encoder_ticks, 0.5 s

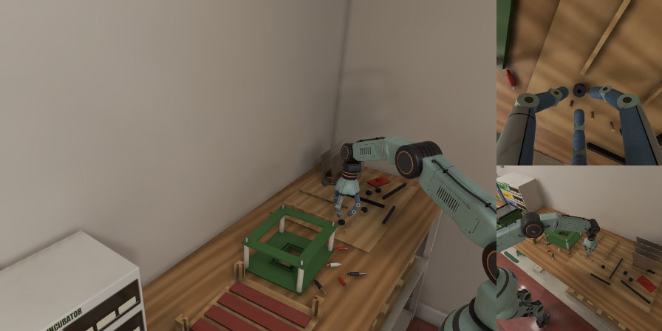R joints 35 66 46 9 68 52, 559 -366 886, 0 11 -99, -1 -99 -11, 38, tips 0 -27 147, 23 13 147, -23 13 147. Torso joints 311. Base. Camera 70 955 1739, 53 -73 -44, -80 -60 2
2441,2795,2573,2147,2818,2643,38,0,-27,147,23,13,147,-23,13,147,311,0,0,2048

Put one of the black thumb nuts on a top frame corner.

2441,2818,2587,2150,2780,2643,38,0,-28,147,23,14,147,-23,14,147,311,0,0,2048
